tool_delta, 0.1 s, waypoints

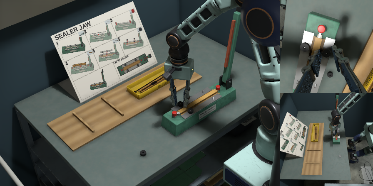R 72 1063 1303, 0 100 0, -94 0 34, 30. Base. Camera 1151, -5 61 79, 100 8 0

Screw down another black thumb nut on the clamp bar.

R499500500499499449482 B500500500
